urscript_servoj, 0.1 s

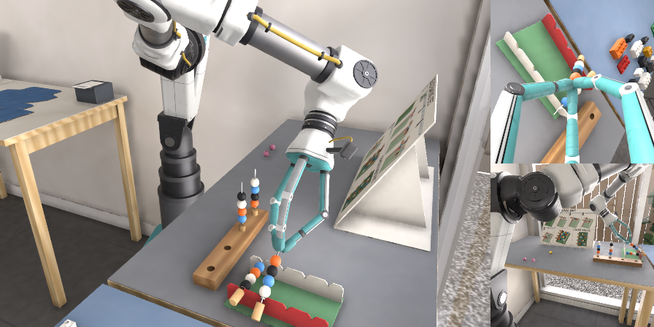R joints -16 120 4 104 -101 91 14, 395 -619 890, -22 -65 -73, -94 -6 34, 0, tips 0 -4 199, 6 4 199, -6 4 200. Torso joints 238. Base. Camera 421 -1143 1283, -15 89 -43, 99 16 0
servoj([-0.2723, 2.0940, 0.0657, 1.8224, -1.7613, 1.5925, 0.2365])
rq_move(255)
set_thumb([0.000, -0.004, 0.199])
set_index([0.006, 0.004, 0.199])
set_middle([-0.006, 0.004, 0.200])
set_torso([0.238])
set_base([0.000, 0.000, 0.0000])

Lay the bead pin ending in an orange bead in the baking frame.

servoj([-0.4285, 2.1362, 0.1426, 1.8247, -1.7626, 1.5641, 0.3365])
set_thumb([0.000, -0.001, 0.198])
set_index([0.002, 0.002, 0.198])
set_middle([-0.002, 0.002, 0.198])
set_base([0.000, 0.000, -0.0001])
